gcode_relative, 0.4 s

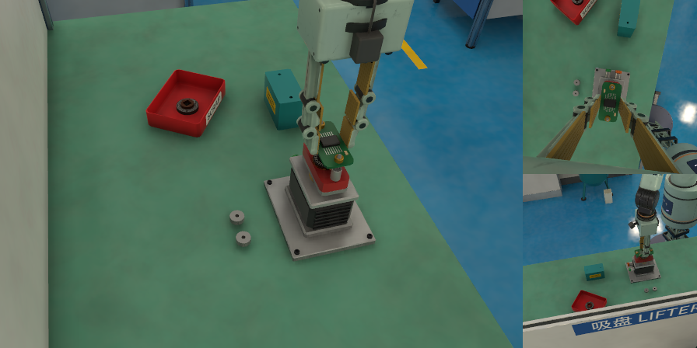R 554 412 195, 0 0 -100, -25 -97 0, 47. Base. Camera 102 818 732, 58 -36 -73, -50 -87 3

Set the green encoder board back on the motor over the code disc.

G91 G1 X-0.1 Y0.0 Z-11.2 A0.0 B0.0 C0.0 S41.2
